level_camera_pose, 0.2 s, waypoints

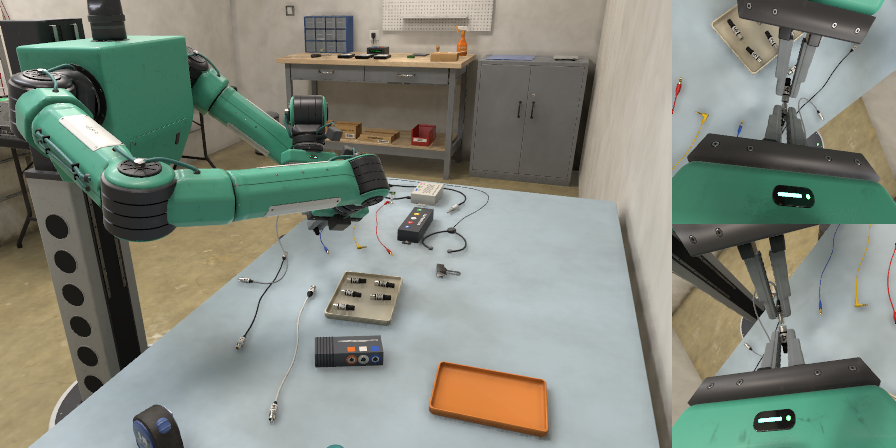R -47 427 1016, -45 65 62, 88 22 41, 10. L -62 411 1056, 0 89 -45, -89 -21 -41, 9. Camera 1349, -1 39 92, 100 2 0
R488607504455565562588522541010 L484603514500589455411479459009

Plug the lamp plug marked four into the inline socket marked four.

R488607504455565562588522541000 L485603513500589455411479459000
